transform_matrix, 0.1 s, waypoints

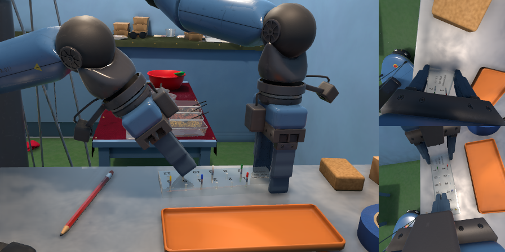R 549 -70 36, 44 43 -79, 69 -72 0, 2. L 655 19 15, 0 0 -100, 69 -72 0, 60. Camera 835 -508 276, -51 80 -32, 83 55 4
right matrix: 0.571 0.691 0.443 0.549 0.545 -0.723 0.426 -0.070 0.615 -0.001 -0.789 0.036; gripper: 0.002
left matrix: 0.725 0.689 -0.002 0.655 0.689 -0.725 -0.002 0.019 -0.003 0.000 -1.000 0.015; gripper: 0.060

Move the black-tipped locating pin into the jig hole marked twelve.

right matrix: 0.577 0.683 0.447 0.549 0.539 -0.730 0.421 -0.070 0.614 -0.002 -0.789 0.040; gripper: 0.000
left matrix: 0.714 0.700 0.000 0.655 0.700 -0.714 0.003 0.019 0.002 -0.002 -1.000 0.011; gripper: 0.050
